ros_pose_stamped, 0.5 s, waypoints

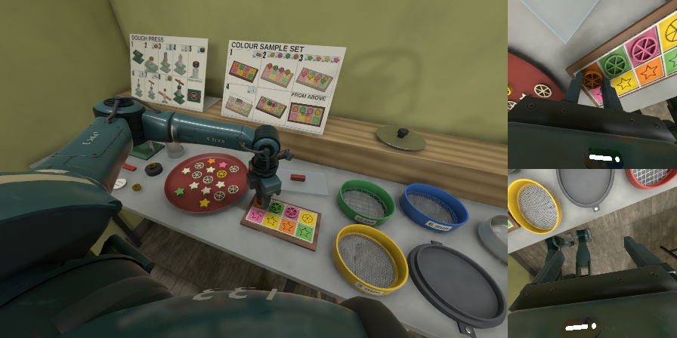R 316 -271 221, 0 0 -100, 0 -100 0, 110. L 423 195 38, 0 1 -100, -61 -79 -1, 34. Base. Head 30 42. Camera 102 41 483, 65 37 -67, 49 -87 0
right_pose: {position: {x: 0.3161, y: -0.2708, z: 0.2211}, orientation: {x: -1.000, y: 0.000, z: 0.000, w: 0.001}}
right_gripper: {position: 0.1100}
left_pose: {position: {x: 0.4230, y: 0.1949, z: 0.0382}, orientation: {x: -0.947, y: 0.321, z: 0.004, w: 0.006}}
left_gripper: {position: 0.0344}
base: {forward: 0.0000, left: 0.0000, turn_left: 0.000}
head: {pan: 0.518, tilt: 0.733}

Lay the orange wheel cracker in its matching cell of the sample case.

right_pose: {position: {x: 0.3157, y: -0.2702, z: 0.2215}, orientation: {x: -1.000, y: 0.000, z: -0.001, w: 0.000}}
left_pose: {position: {x: 0.4230, y: 0.1952, z: 0.0323}, orientation: {x: -0.947, y: 0.321, z: 0.003, w: 0.006}}
left_gripper: {position: 0.0494}
base: {forward: -0.0001, left: 0.0002, turn_left: 0.000}
head: {pan: 0.516, tilt: 0.733}
